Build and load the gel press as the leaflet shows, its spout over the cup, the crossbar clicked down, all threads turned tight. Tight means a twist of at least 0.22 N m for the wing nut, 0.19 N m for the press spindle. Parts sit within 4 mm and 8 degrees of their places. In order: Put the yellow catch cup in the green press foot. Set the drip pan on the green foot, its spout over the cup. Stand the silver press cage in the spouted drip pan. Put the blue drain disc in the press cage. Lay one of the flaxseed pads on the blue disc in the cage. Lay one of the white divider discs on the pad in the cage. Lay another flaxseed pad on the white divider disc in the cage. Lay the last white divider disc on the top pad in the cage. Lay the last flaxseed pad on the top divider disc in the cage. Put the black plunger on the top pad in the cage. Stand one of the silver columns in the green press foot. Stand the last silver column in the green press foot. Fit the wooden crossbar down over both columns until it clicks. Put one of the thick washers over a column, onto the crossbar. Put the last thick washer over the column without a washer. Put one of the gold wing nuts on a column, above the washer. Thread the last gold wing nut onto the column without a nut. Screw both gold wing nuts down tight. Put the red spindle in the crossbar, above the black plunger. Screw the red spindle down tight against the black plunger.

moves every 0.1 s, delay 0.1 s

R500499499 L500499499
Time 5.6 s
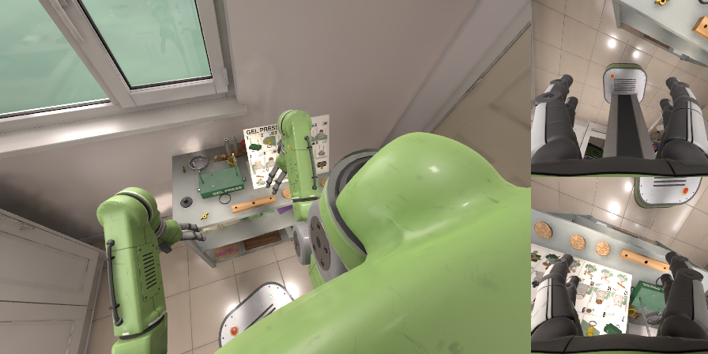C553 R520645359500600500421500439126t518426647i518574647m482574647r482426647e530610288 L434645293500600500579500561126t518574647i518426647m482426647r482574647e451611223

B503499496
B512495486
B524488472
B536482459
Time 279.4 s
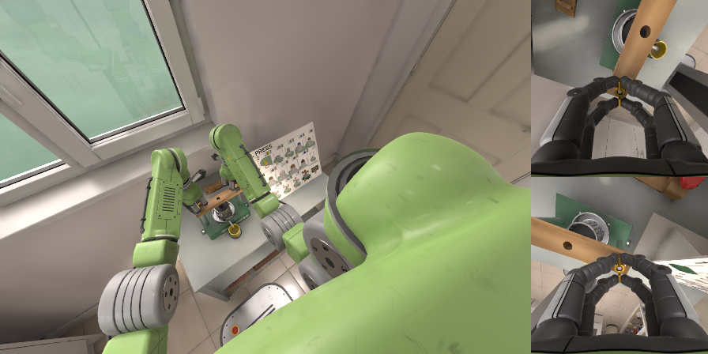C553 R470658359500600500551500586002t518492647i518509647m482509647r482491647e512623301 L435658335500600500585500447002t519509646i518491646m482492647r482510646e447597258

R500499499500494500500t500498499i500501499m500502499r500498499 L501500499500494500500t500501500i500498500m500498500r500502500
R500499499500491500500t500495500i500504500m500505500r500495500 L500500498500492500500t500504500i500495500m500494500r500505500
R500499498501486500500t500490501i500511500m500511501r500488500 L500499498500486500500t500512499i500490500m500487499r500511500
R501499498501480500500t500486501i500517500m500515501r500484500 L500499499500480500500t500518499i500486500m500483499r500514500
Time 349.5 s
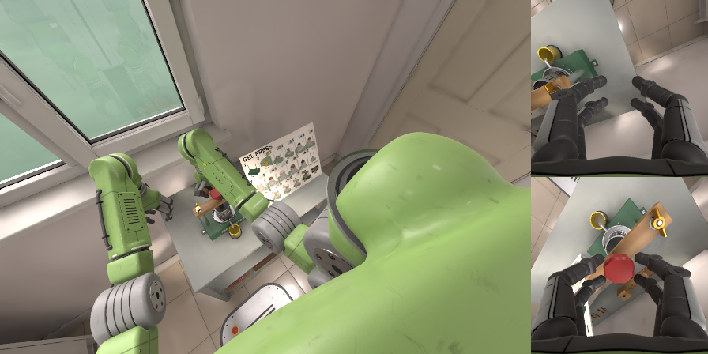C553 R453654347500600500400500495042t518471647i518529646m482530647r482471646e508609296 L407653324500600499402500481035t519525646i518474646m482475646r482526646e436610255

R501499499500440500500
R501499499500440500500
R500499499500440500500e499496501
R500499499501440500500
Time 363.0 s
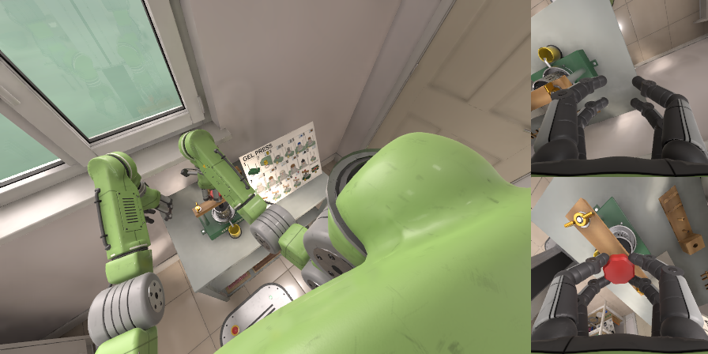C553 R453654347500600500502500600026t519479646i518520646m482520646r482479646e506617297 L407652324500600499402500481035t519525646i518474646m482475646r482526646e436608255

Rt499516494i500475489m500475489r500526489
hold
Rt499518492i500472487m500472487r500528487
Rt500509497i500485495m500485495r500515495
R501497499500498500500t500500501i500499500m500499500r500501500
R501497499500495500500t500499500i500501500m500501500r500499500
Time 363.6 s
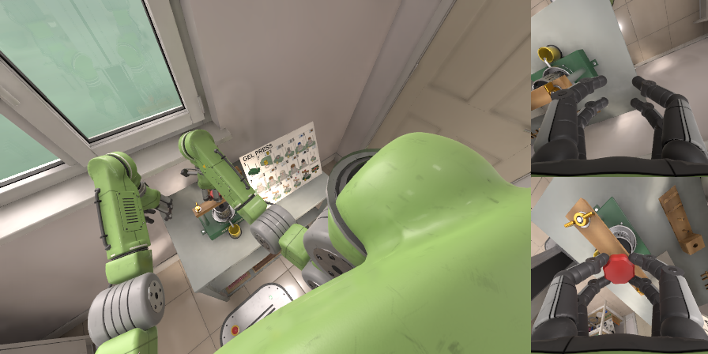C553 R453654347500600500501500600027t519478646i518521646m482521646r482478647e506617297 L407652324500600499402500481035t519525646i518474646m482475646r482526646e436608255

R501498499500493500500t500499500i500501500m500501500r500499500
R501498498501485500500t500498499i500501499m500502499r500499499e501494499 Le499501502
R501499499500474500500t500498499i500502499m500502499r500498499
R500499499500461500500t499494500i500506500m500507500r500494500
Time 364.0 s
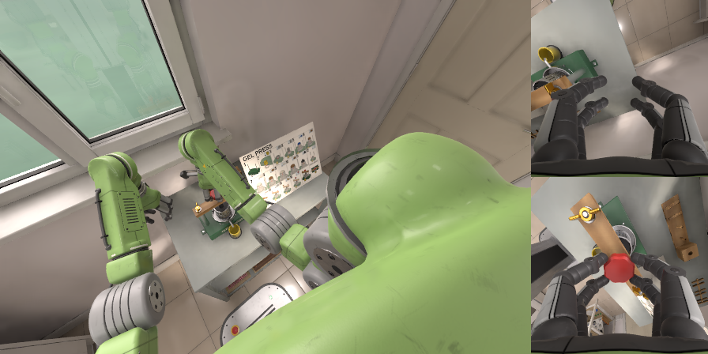C553 R453654347500600500479500598033t519475646i518524646m482523646r482476646e506616297 L407653324500600500402500481035t519525646i518474646m482475646r482526646e436609255

R500500499500450500500i500506500m500508500r500495500
R500499499500443500500m500505501
R501500499500440500500i500502500
R501499499500439500500
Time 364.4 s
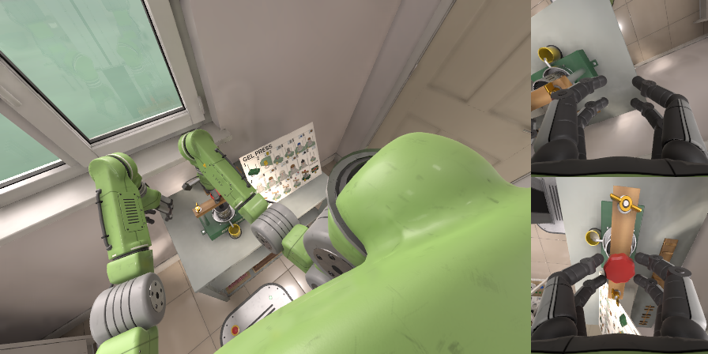C553 R453654347500600500412500547043t518471646i518530646m482530647r482471646e507612296 L407653324500600499402500481035t519525646i518474646m482475646r482526646e436610255

R501499499500440500500
R501499499500440500500
R501500499500440500500
R500500499500439500500
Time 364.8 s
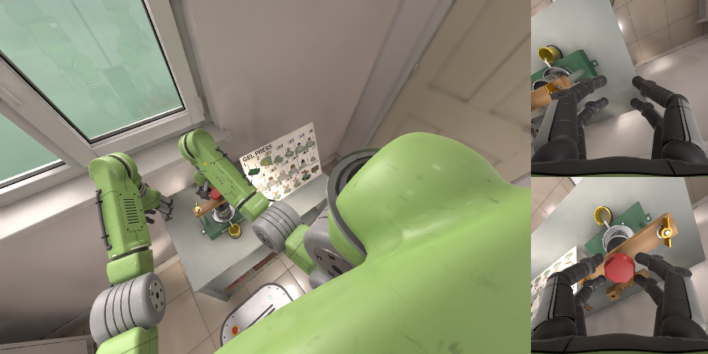C553 R453654347500600500403500474043t518470646i518530646m482530647r482471646e508608296 L407653324500600499402500481035t519525646i518474646m482475646r482526646e436610255

R500499498500440500500e500496500
R500499499500440500500
R501499499500440500500e499499501
R501499499500439500500e499501501
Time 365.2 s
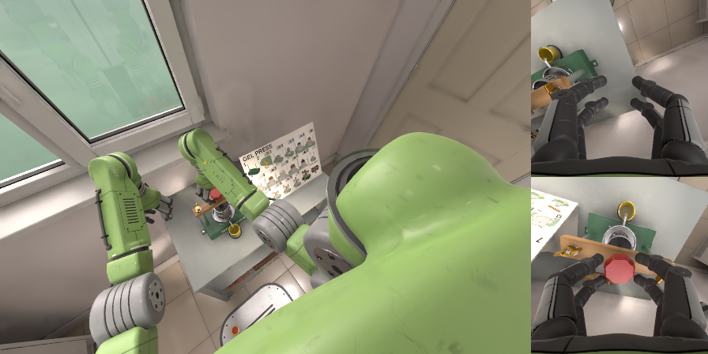C553 R453654347500600500456500410043t518470646i518530646m482530647r482471646e508606295 L407652324500600500402500481035t519525646i518474646m482475646r482526646e436609255

R501499499501440500500e499502501
R500499499501440500500
R500499499500440500500e500498500
R501499499500439500500e499503502 Le499496500
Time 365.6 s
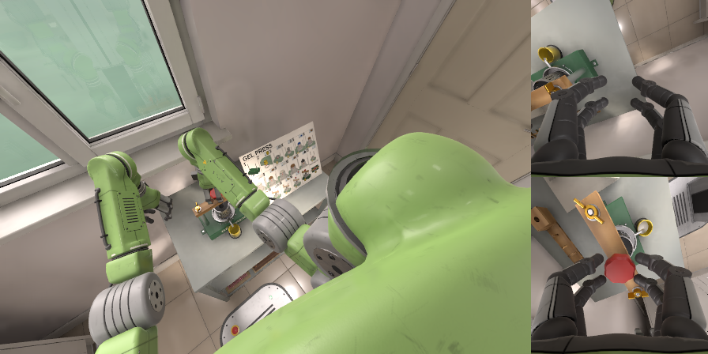C553 R453653347500600500549500413043t518470646i518530646m482530647r482471646e508605295 L407652324500600499402500481035t519525646i518474646m482475646r482526646e436609255

R501499499500440500500
R501499499500440500500e499499501
R501500499500439500500e499502501 Le499500501
R501500499500439500500e499502501
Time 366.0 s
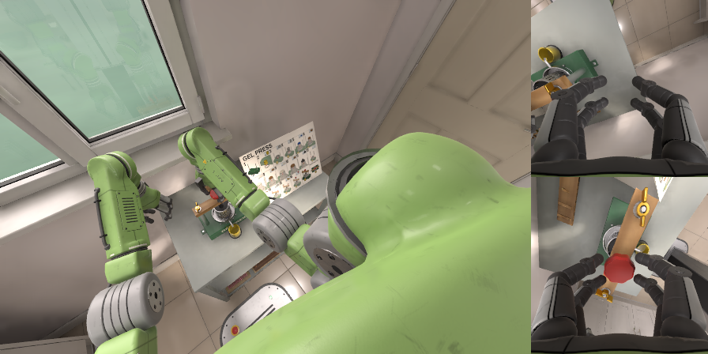C553 R453653347500600500595500469043t518470646i518530646m482530647r482471646e508605295 L407652324500600499402500481035t519525646i518474646m482475646r482526646e436608255

R500499499500440500500e499499501
R500499499500440500500e499500501
R500499499500439500500
R501499499500452500500
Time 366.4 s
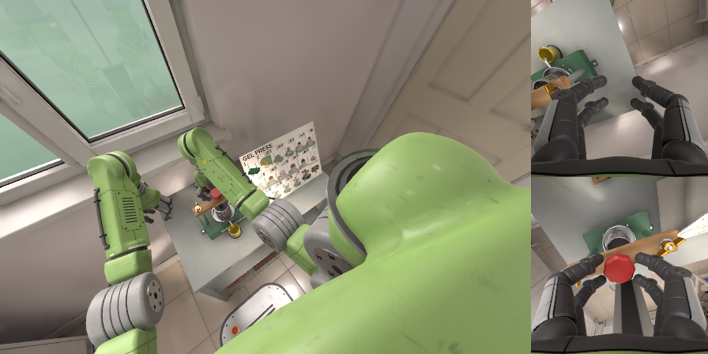C553 R453652347500600500580500560043t518470646i518530646m482530647r482471646e508605295 L407652324500600499402500481035t519525646i518474646m482475646r482526646e436607255

R501499499500475500500
hold
Re499509501
hold
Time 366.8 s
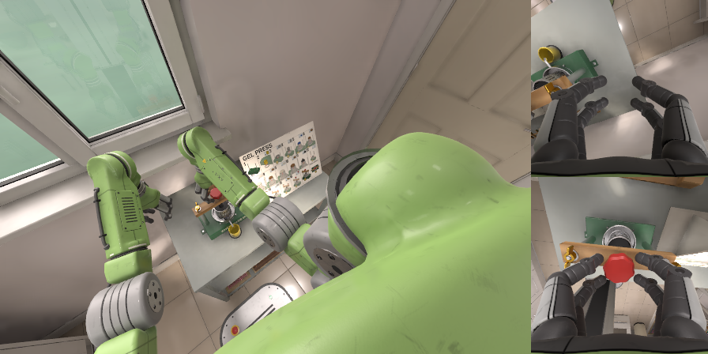C553 R453653347500600500572500569043t518470646i518530646m482530647r482471646e508604295 L407652324500600499402500481035t519525646i518474646m482475646r482526646e436607255

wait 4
R500500499
hold
hold
hold
R501500499500501501500t500505500i500495500m500494500r500505500
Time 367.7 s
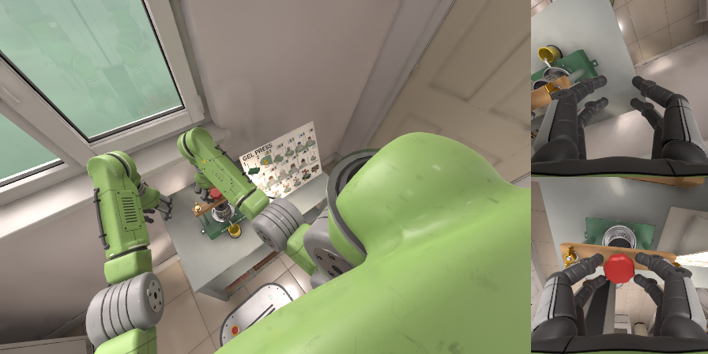C553 R453653347500600500572500569043t518470646i518530646m482530647r482471646e508605295 L407652324500600499402500481035t519525646i518474646m482475646r482526646e436607255

R501500499501502501500t500510500i500490500m500489500r500510500
R501500499501503500500t500504499i500495499m500494498r500505499
R500499498500505500500t500512497i500482495m500482494r500518495
R500499499500513500500t500521491i500471487m500470486r500531486
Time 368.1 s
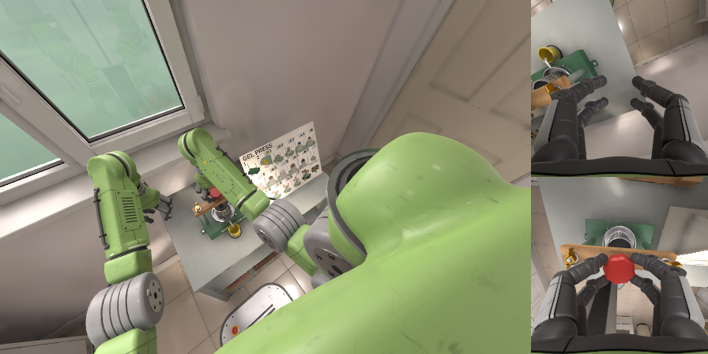C553 R453653347500600500577500564028t518478646i518522645m482522646r482478646e508605295 L407652324500600499402500481035t519525646i518474646m482475646r482526646e436607255

R501499499500525500500t500526488i500464482m500463481r500537481
R501499499500541500500
R500498499500554500500m500466482r500535482
R500498499500561500500
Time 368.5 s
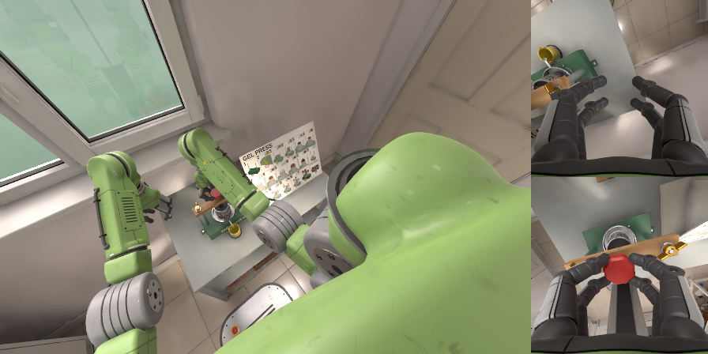C553 R453653347500600500598500519025t519480645i518521645m482520645r482479645e508608296 L407652324500600499402500481035t519525646i518474646m482475646r482526646e436607255

R500498499500563500500
R501498499500563500500
R501498499500563500500e499504502
R501498499501563500500
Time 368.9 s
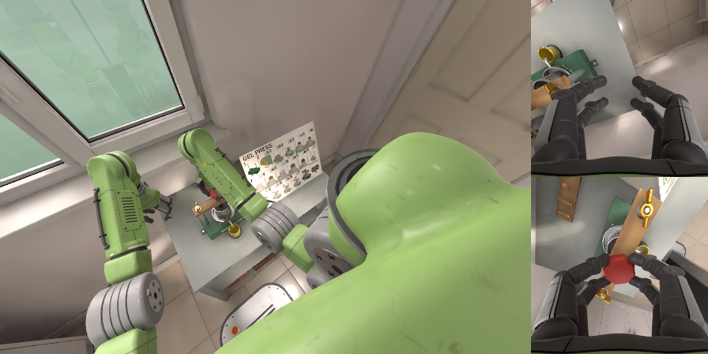C553 R453653347500600500576500435025t519480645i518521645m482520645r482479645e507613296 L407652324500600499402500481035t519525646i518474646m482475646r482526646e436608255

R501498499501562500500e498501501
R501498499500562500500e498500501
R501498499500563500500e498498502
R501498499500563500500e498499501
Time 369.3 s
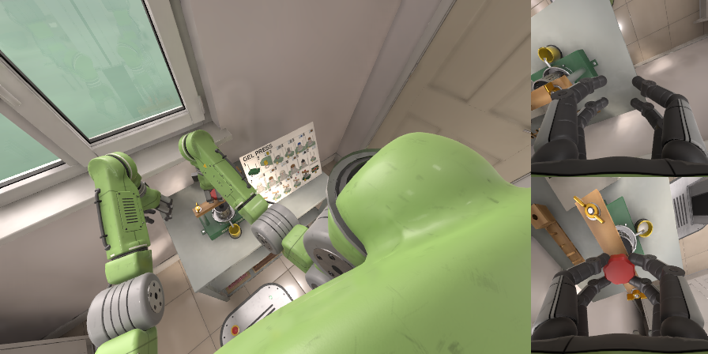C553 R453654347500600500498500400025t519480645i518521645m482520645r482479645e507614296 L407653324500600499402500481035t519525646i518474646m482475646r482526646e436608255

R501498499500563500500e498499501
R501498499500563500500e498499501
R501498499500563500500e498499501
R501498499501563500500e499499501
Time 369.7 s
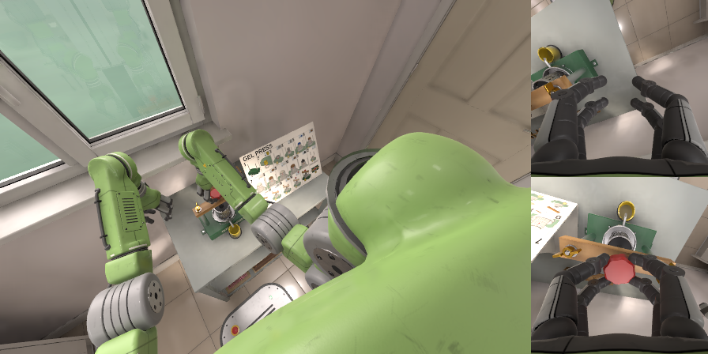C553 R453654347500600500421500438025t519480645i518521645m482520645r482479645e507614296 L407652324500600499402500481035t519525646i518474646m482475646r482526646e436608255

R501498499501563500500e499499501
R501498499500562500500e499499501
R501498499500562501500e499499501
R501498499500563500500e499499501
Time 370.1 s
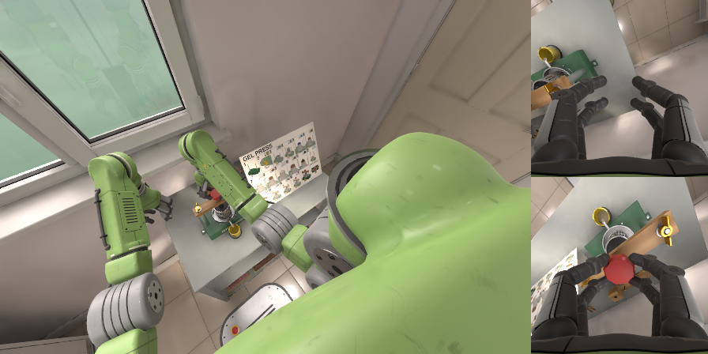C553 R453654347500600500402500521025t519480645i518521645m482520645r482479645e507614296 L407653324500600499402500481035t519525646i518474646m482475646r482526646e436608255

R501498499500559500500e498500501
R501498499500539500500
hold
R501498499500505500500
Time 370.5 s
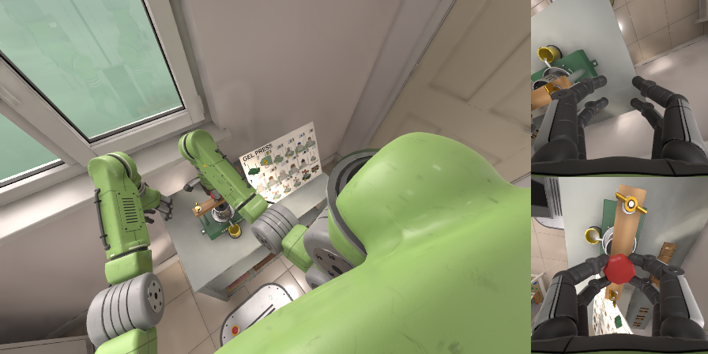C553 R453654347500600500427500568025t518479645i518520645m482521645r482480645e507614296 L407652324500600499402500481035t519525646i518474646m482475646r482526646e436608255

hold
Rt500518492i501474488m501473488r501526488
Rt500506498i500491497m500490497r500509497
R501497499t500499500i500501500m500500501r500499500
Rt500499500i500501500m500501500
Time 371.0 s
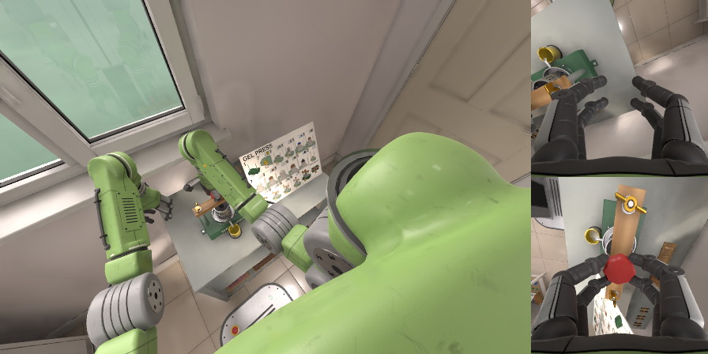C553 R453654347500600500427500568027t519478645i518521645m482522646r482479646e507614296 L407652324500600499402500481035t519525646i518474646m482475646r482526646e436608255

R501497499t500499500i500501500m500501500r500499500
R501497499t500499500i500501500m500501499r500499500
Rt500495500i500505500m500504500r500494500
Rt500493500i500506500m500506500r500493500
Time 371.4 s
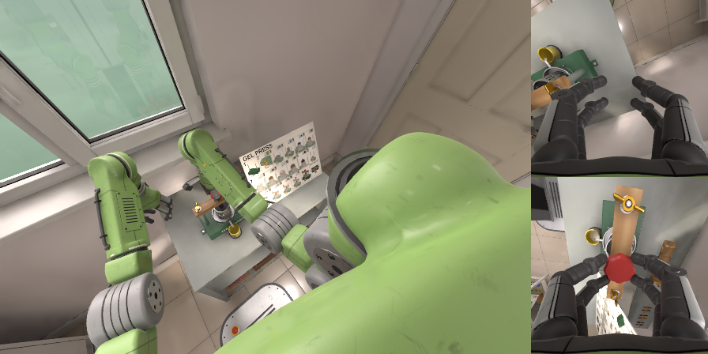C553 R453653347500600500429500570036t519473646i518525646m482526646r482475646e507614297 L407652324500600499402500481035t519525646i518474646m482475646r482526646e436608255

Rt500495501i500507501r500493501
R500498499t500498501i500504501r500497501
R500490499
R500480500
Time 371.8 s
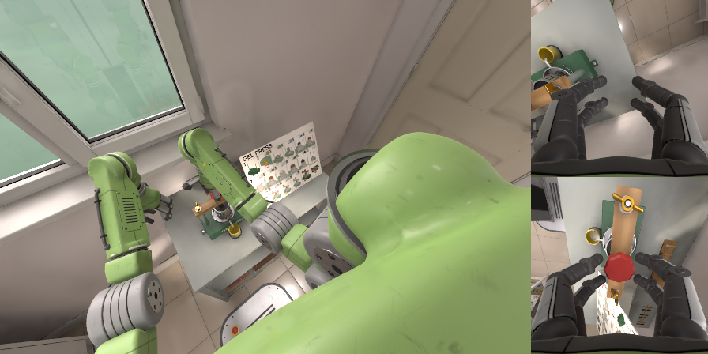C553 R453652347500600500429500571044t519470646i518530647m482530646r482470647e507613297 L407652324500600499402500481035t519525646i518474646m482475646r482526646e436608255

R499469504
R500463511
R505468522m500500501
R512479529
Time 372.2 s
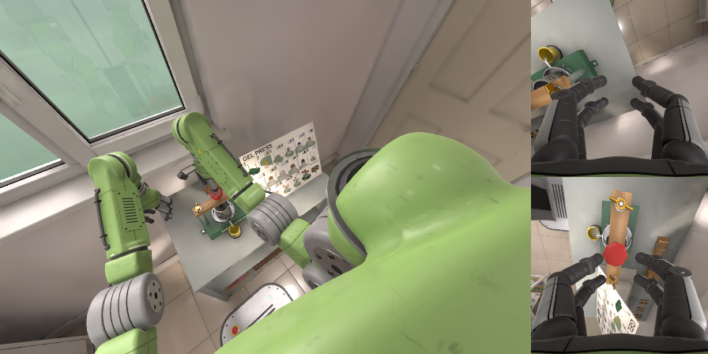C553 R454638354500600500429500571044t519470647i518530647m482530646r482470647e504603301 L407652324500600500402500481035t519525646i518474646m482475646r482526646e436608255

R525491532e506485514 Le499501501
R537499530e514491509 Le499502501
R545502525e518501507
R548502520e519506504
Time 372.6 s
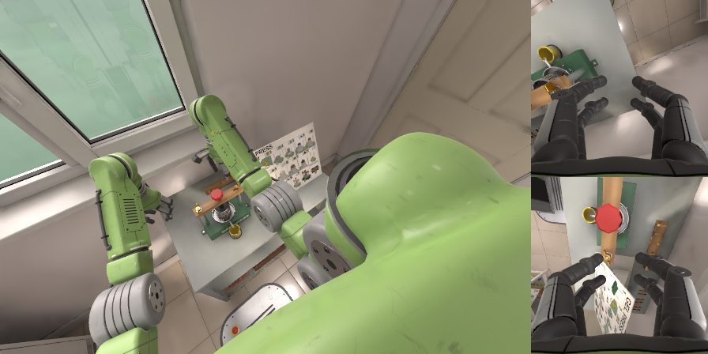C553 R469638365500600500429500570044t519470647i518530647m482530647r482470647e509600305 L407653324500600500402500481035t519525646i518474646m482475646r482526646e436609255

R549502516e520504502
R549504514e519503500
R549507513
R548509511
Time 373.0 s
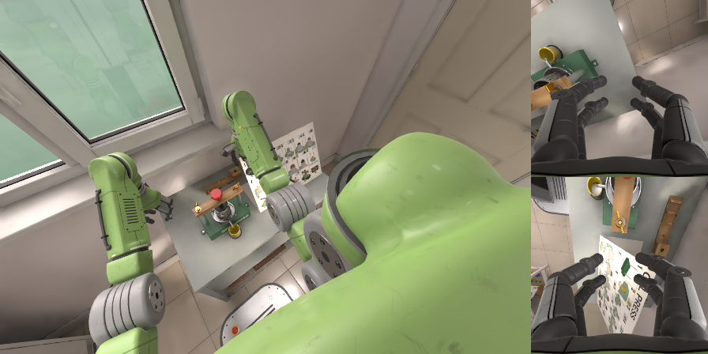C553 R489640372499600500429500570044t519470647i518530647m482530647r482470647e517602305 L407653324500600500402500481035t519525646i518474646m482475646r482526646e436609255

R540507508
R530505505
R516502502
hold
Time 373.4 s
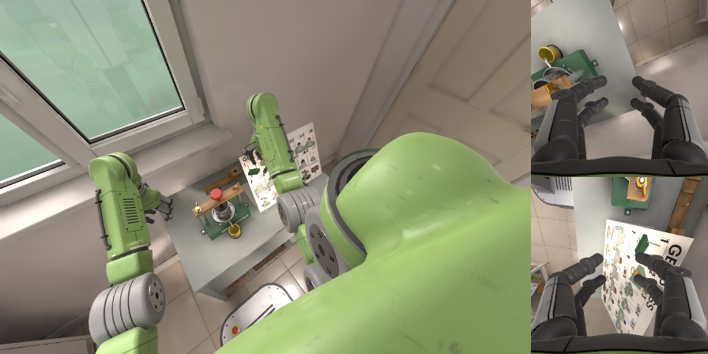C553 R499643374499600500429500571044t519470647i518530647m482530647r482470647e522603304 L406653324500600499402500481035t519525646i518474646m482475646r482526646e436609255

R500499499
hold
hold
hold
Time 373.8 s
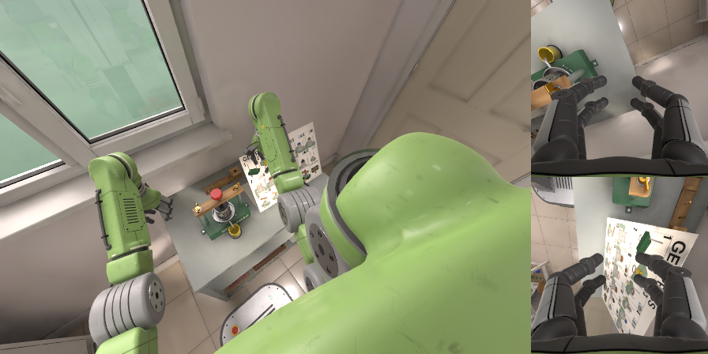C553 R499643374500600500429500571044t519470647i518530647m482530647r482470647e522603304 L407653324500600499402500481035t519525646i518474646m482475646r482526646e436609255

hold
hold
hold
hold
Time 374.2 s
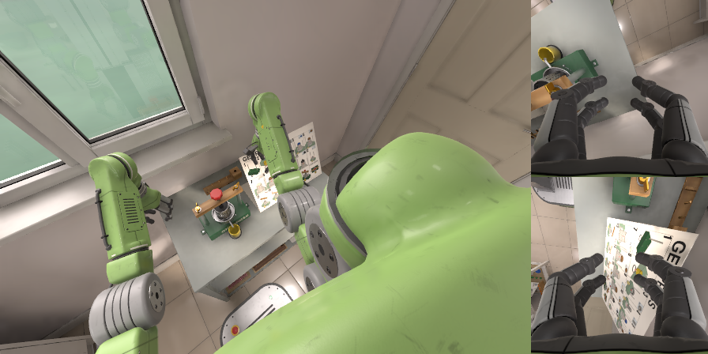C553 R499642374500600500429500571044t519470647i518530647m482530647r482470647e522603304 L407653324500600499402500481035t519525646i518474646m482475646r482526646e436609255

hold
hold
hold
hold
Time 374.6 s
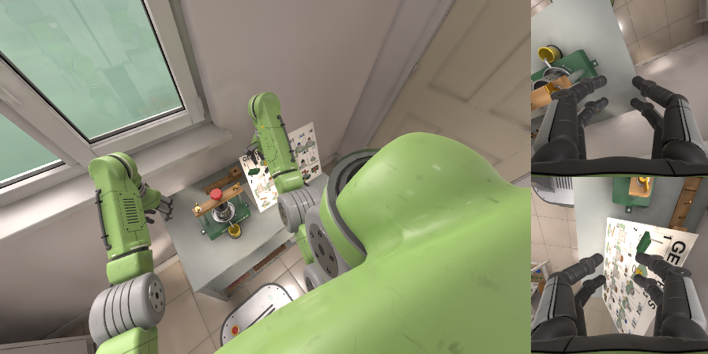C553 R499643374500600500429500571044t519470647i518530647m482530647r482470647e522603304 L407653324500600499402500481035t519525646i518474646m482475646r482526646e436609255

done
